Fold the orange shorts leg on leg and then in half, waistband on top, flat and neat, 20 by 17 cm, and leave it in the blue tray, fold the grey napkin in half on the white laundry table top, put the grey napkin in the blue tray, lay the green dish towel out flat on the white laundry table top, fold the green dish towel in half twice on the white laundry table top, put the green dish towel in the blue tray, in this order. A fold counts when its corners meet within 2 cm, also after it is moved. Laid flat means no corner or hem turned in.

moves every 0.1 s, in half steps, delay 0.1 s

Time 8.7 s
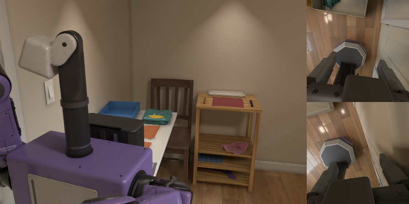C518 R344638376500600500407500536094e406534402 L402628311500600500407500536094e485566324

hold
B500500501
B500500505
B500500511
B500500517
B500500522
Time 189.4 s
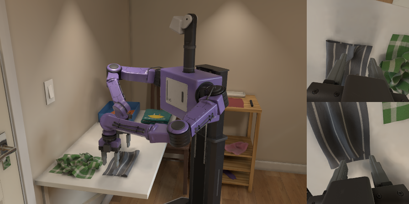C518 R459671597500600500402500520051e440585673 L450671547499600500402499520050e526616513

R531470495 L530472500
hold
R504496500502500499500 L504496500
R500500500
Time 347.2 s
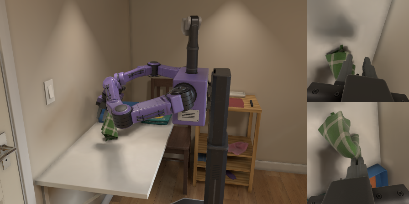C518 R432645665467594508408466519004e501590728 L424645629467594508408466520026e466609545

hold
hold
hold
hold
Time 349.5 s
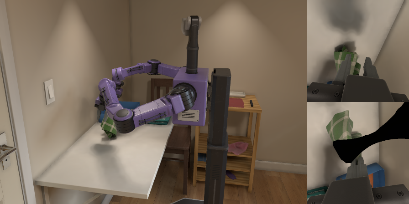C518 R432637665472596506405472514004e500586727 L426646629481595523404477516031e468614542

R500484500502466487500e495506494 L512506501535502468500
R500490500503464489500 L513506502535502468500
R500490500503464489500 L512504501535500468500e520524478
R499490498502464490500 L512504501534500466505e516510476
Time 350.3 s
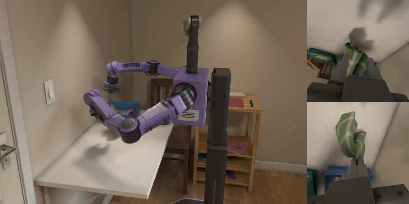C518 R432632665484599501404485475004e499587724 L430648629516579559401510514041e474622534

R500488500502464487500 L511500499534502466500e513516491
R500488500503464489500 L510500497535502468503e510514493
R501490502503464489500 L510500497535502468500e510518497
R501490502503464489500 L510498497535500468500e511520499
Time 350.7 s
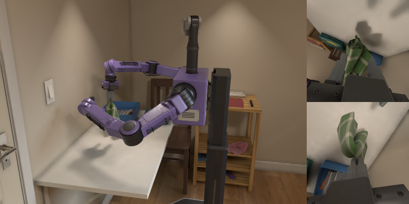C518 R432630665491600500411492454004e497587722 L431648629531560574405525519048e476624532

R502488499503464489500 L510498497534500466500e511524503
R500488500502466490500 L508498498533502469500e508520507
R500492500501476493500 L505498497525502478500e505512504
R500496500500486496500 L502498499514500488503
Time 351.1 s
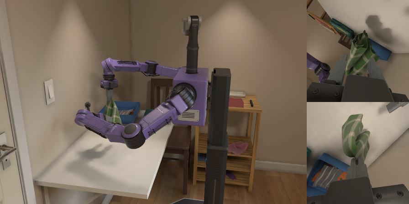C518 R432628665498600500423498437004e496587719 L433648628540537584411538526048e478628532

hold
hold
hold
hold
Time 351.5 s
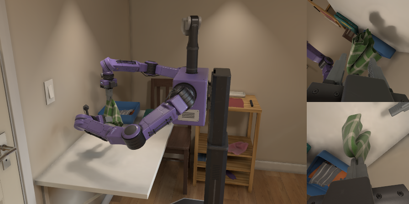C518 R432627665500600500427500432004e495587718 L433647628542530586414541528051e478628533

hold
hold
hold
hold
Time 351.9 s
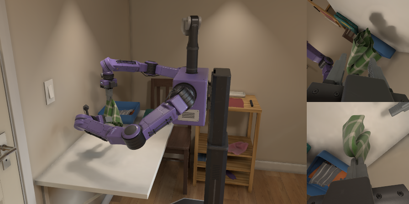C518 R432627665500600500426500432004e495587718 L433647628542530586413541528051e478628533

hold
hold
hold
hold
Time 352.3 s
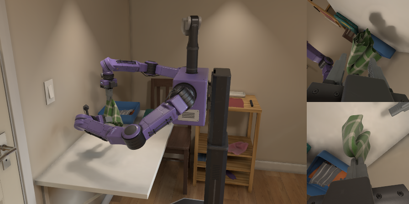C518 R432627665500600500426500432004e495587718 L433647628542530586413541528051e478628533

L508498511496496509497
L517496523491490518496
L524494533491486525500e515490469
L525494534489484526500e512482467
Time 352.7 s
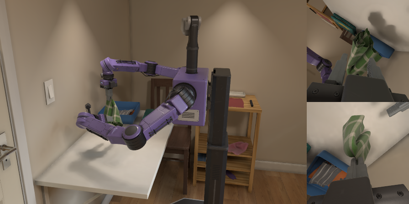C518 R432627665500600500426500432004e495587718 L435647631538534586410537524047e479628531

L522494534491484525500
L522494534489484526497
L522494534489484526500
L522494534491484525500
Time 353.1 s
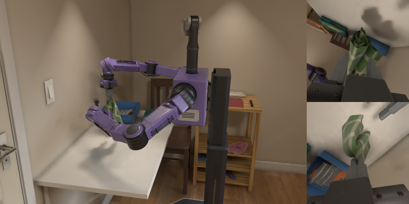C518 R432627665500600500426500432004e495587718 L439646636523545586404524514044e481626526

L517500532494488519500
L511508530
L506514529
L503516528
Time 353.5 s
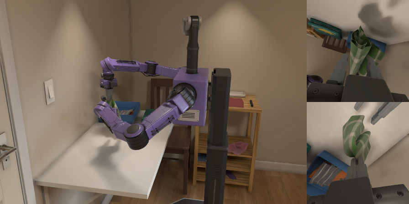C518 R432627665500600500426500432004e495587718 L441647642513550586401514507044e482625525

L503516528
L506516529
L504510520
hold
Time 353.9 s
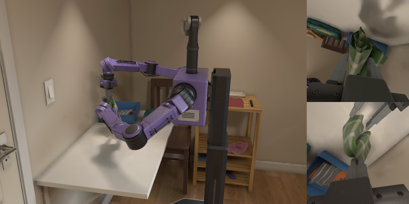C518 R432627665500600500426500432004e495587718 L442649647513550586401514507044e480626528

hold
hold
hold
hold
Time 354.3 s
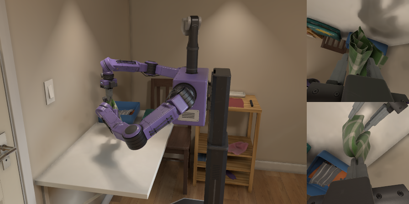C518 R432627665500600500426500432004e495587718 L442650647513550586401514507044e480627529

hold
hold
hold
hold
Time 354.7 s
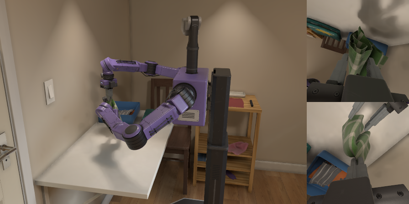C518 R432627665500600500426500432004e495587718 L442650647513550586401514507044e480627529

L500504504500500500496
L502506508500500500491
hold
hold
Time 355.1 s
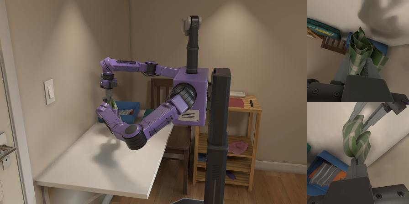C518 R432627665500600500426500432004e495587718 L442650648513550586401514507035e480627530

hold
L500500500500500500495
hold
L500500500500500500493
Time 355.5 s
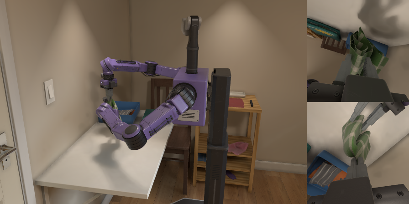C518 R432627665500600500426500432004e495587718 L442650648513550586401514507030e479627530

hold
hold
hold
L500500500500500500495
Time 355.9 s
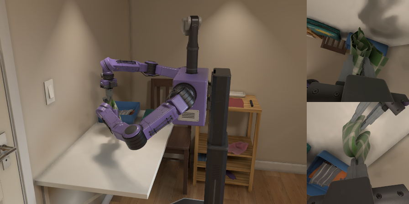C518 R432627665500600500426500432004e495587718 L442650648513550586401514507023e479627530

hold
L500500500500500500495
hold
L501498502500500500495
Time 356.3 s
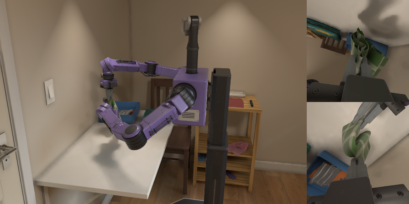C518 R432627665500600500426500432004e495587718 L442651648513550586401514507013e479627530

hold
L501498502500500500495
L500500500
hold
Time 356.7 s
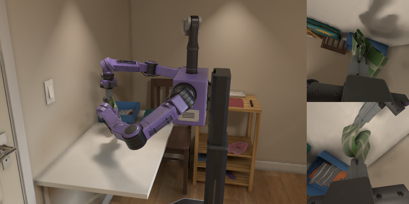C518 R432627665500600500426500432004e495587718 L442650649513550586401514507004e479627530

hold
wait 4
R500502500500510504500 L492494489489500506500
R500504500499522507500 L482490478480500513500
R501506502499530512500 L473484471469500519500
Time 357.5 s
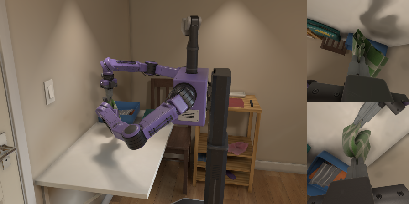C518 R432628665499600500425499434004e495587718 L441650648512552585401513506004e479627530

R503506501499532512500 L470482468467500519500
R502506499499532512500 L470482468466500520500
R500508500499532512500 L472482467467502519500
R500508500499532512500 L472482467466502520500
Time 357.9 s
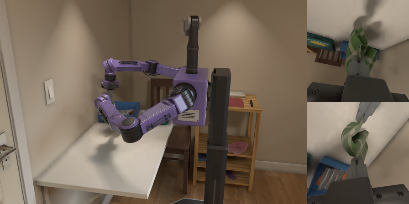C518 R432629665492600501414493450004e497586721 L437647642505568573400503505004e476619530

R500508500499532512500e506500511 L471482466467502519500
R500506500499534512500e505500509 L469480467466500520500
R500508500499534512500 L472480467467500519500
R500510500498532513500 L475484475466500520500
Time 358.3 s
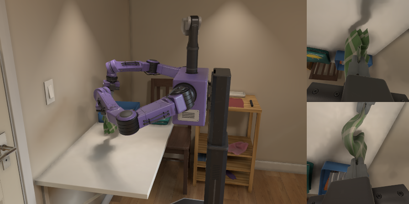C518 R432630665485599503406487467004e498586723 L431644637497581558401492507004e472610531

R500514500498532513500 L481488481468500521500
R500516500496530514500 L486490487466500522500
R501518502495532512500 L487490489467500519500
R500518500493530513500e507510512 L488488490466502520500
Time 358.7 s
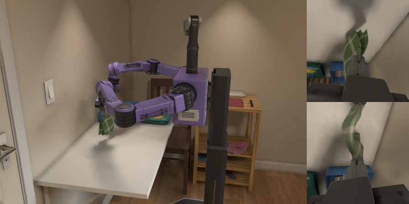C518 R432633665478598505403479486004e499586725 L428642633487590542402482509004e470603533

R500518500493532513500 L487488489467502519500
R502520499494530514500 L487488489466502520500
R503518501494532514500 L487488489467500519500
R502518499496530514500 L487488489467500519500
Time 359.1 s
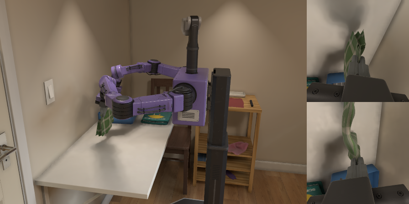C518 R432636665472596506404472504004e500587726 L426640631477594524405473515004e467596539

R500516500495528512500 L490488489470500520500e490468532
R500512500496520509500 L493490490478500514500
R500506500
L499498498495500503500
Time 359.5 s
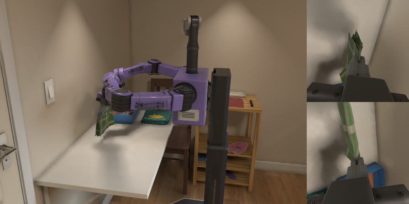C518 R432638665467594508408466519004e501586727 L424639630467594509408466520004e465590544

hold
L500500500
hold
hold
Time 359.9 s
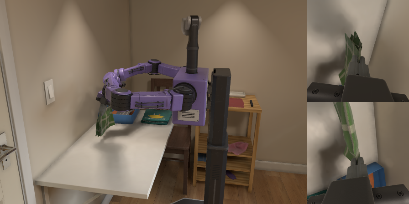C518 R432639665466594508408465520004e501586728 L424639630467594507408466520004e465589545

hold
hold
hold
hold
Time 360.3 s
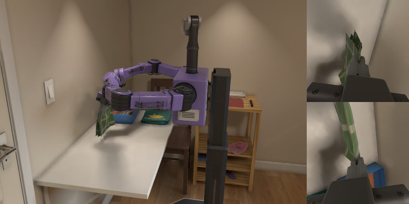C518 R432639665466594508408465520004e501586728 L424638630467594507408466520004e465589545

hold
hold
hold
hold
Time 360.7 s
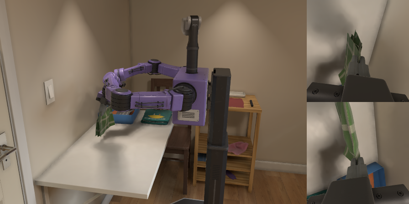C518 R432639665466594508408465520004e501586728 L424639630467594507408466520004e465589545

hold
hold
hold
hold
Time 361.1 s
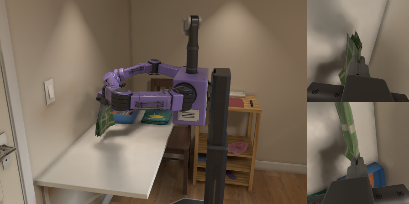C518 R432639665466594508408465520004e501586728 L424639630467594507408466520004e465589545

hold
hold
hold
R500518500502502504500e498518501 L500518500503500505500
R500536500503502510500e500524504 L500536500503502510500
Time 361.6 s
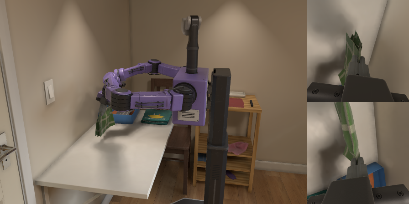C518 R432639665466594508408465520004e501586728 L424639630467594507408466520004e465589545

R500550500505502513500e501530506 L500552500503502514500
R503552501503500514500 L502552499503500514500
R512548498503500514500 L512548498504500516500
R525542496502500517500 L524542494504500516500
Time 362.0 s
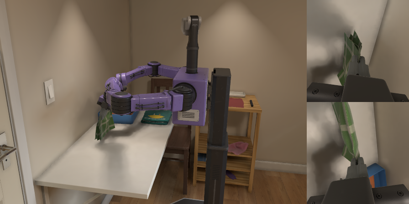C518 R432646665461591510411460520004e501591729 L424646630461592509411460520004e465593543

R532538492503500519500 L532536492503500519500
R537536492505500518500 L537536492503500519500
R541540492505500518500e506522511 L540540490504500520500
R545544492506500520500e507528510 L545546490504500520500e507516487
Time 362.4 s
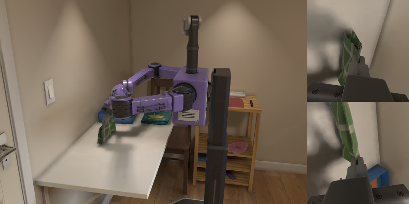C518 R436653664452587511415450519004e503593731 L429652629452587511415451519004e466597540

R551550489505500522500 L549548490505500522500e508526485
R551548489506500524500 L551548489505500522500
R549546490504500520500 L549546490504500520500
R543540491503500519500 L545542490505500518500
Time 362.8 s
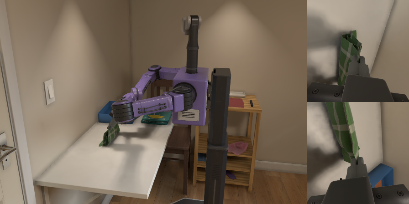C518 R444661662441580514422440517004e504598732 L436660627441580513422440517004e468601537

R538540491504500516500 L538538491504500516500
R537538492504500516500 L538538491504500516500
R537538492504500516500 L537538492504500516500
R538536491504500516500 L538538491504500516500
